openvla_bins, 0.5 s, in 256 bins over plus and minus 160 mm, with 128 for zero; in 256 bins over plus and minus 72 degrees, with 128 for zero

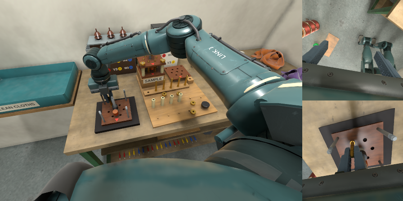R -194 -4 587, 0 67 74, 97 -17 15, 9. L -468 134 148, 0 67 74, 87 -37 34, 110. Base. Head -30 48. Camera 512, 0 -67 -74

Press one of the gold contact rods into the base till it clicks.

128 127 127 128 128 128 46 128 128 128 128 128 128 255 128 128 128 128 128
